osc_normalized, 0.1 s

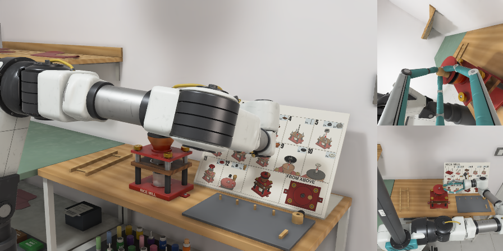R 419 -276 230, 9 98 -17, -4 -16 -99, 17, tips 0 -12 199, 15 8 199, -14 8 199. Base. Camera -531 -906 471, 83 50 -22, 52 -85 2

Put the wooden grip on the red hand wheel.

[0.000, 0.000, 0.000, 0.000, 0.000, 0.000, 0.97, 0.000, -0.018, 0.006, 0.022, 0.012, 0.009, -0.025, 0.012, 0.009, 0.000, 0.000, 0.000]
